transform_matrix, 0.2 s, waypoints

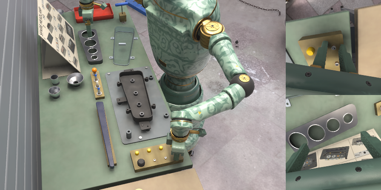R 418 -280 176, -1 0 -100, 57 82 0, 110. L 521 497 34, 1 0 -100, 73 68 0, 24. Base. Camera 1057 946 1083, -44 -54 -72, -78 62 0
right matrix: -0.820 0.572 -0.007 0.418 0.572 0.820 0.000 -0.280 0.006 -0.004 -1.000 0.176; gripper: 0.110
left matrix: -0.680 0.733 0.006 0.521 0.733 0.680 0.001 0.497 -0.003 0.005 -1.000 0.034; gripper: 0.024
base: 0.000 0.000 0.000

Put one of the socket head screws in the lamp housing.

left matrix: -0.680 0.733 0.000 0.522 0.733 0.680 -0.006 0.498 -0.004 -0.004 -1.000 0.035; gripper: 0.000
